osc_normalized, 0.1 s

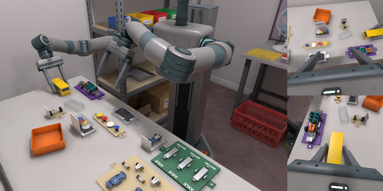R 570 -406 23, 8 57 -82, 99 -14 0, 64. L 500 -102 141, 50 -15 -85, -15 -98 8, 128. Base. Camera 1085 583 589, -67 -54 -52, -63 78 0

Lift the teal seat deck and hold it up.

[-0.002, -0.007, 0.097, 0.003, 0.003, -0.001, -0.01, 0.000, 0.000, 0.000, 0.000, 0.000, 0.000, -1.00, 0.000, 0.000, 0.000]
